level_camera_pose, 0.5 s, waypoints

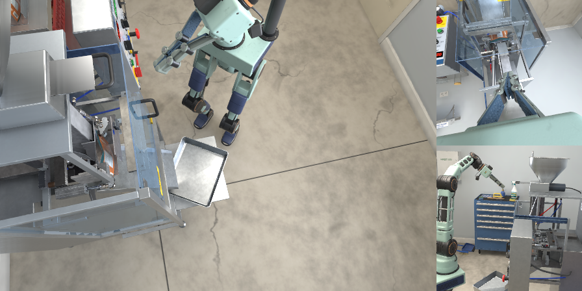R -77 449 325, -70 65 -30, 39 -1 -92, 0. Camera 964, 6 94 33, 100 -6 0
R481612331430565470539499408000

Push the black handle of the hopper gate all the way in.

R476603321415548477526499403000
